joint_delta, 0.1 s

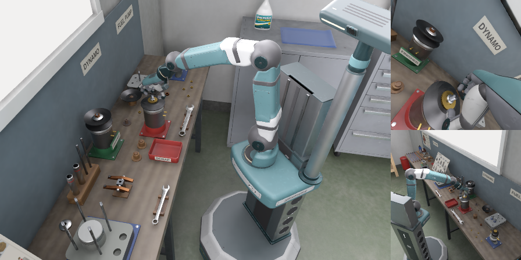R joints 54 2 113 27 -8, 362 -400 181, -5 -7 -100, 67 -74 2, 31, tips 16 15 107, 16 78 108, 6 43 74. Torso joints 483. Base. Camera 667 636 986, -32 -65 -68, -90 44 1

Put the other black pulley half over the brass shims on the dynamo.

R500490478533500501t499500500i500500500m500500500 B500500500
